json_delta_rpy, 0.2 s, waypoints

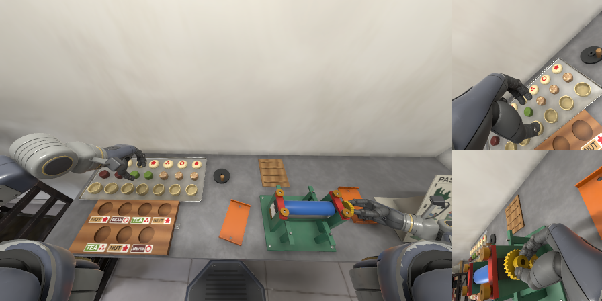R 325 -472 964, 0 100 -6, 83 -4 -56, 17, tips 17 29 125, 22 61 126, 9 60 126, -10 43 56, -22 42 51. L 402 304 1102, 0 0 -100, -98 18 0, 40, tips 15 -19 125, 24 -75 126, 6 -75 125, -10 -40 66, -21 -39 60. Base. Head 0 48. Camera 111 -1 1528, 67 0 -75, 0 -100 0

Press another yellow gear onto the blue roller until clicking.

{"right": {"position": {"x": 0.0, "y": 5.5, "z": 0.5}, "grip": 0.02, "thumb": {"thumb_x": 3.9, "thumb_y": 35.2, "thumb_z": -15.4}, "index": {"index_x": -1.5, "index_y": -18.7, "index_z": -7.2}, "middle": {"middle_x": -3.4, "middle_y": -17.5, "middle_z": -9.0}, "ring": {"ring_x": -0.3, "ring_y": -0.5, "ring_z": 0.3}, "little": {"little_x": 0.6, "little_y": -0.7, "little_z": 0.4}}, "left": {"position": {"x": 0.2, "y": 0.0, "z": 0.0}, "thumb": {"thumb_x": -0.2, "thumb_y": -0.1, "thumb_z": 0.0}, "index": {"index_x": 0.0, "index_y": -0.3, "index_z": 0.0}, "middle": {"middle_x": 0.0, "middle_y": -0.4, "middle_z": 0.0}, "ring": {"ring_x": 0.0, "ring_y": 0.0, "ring_z": -0.8}, "little": {"little_x": 0.1, "little_y": 0.0, "little_z": -0.5}}}
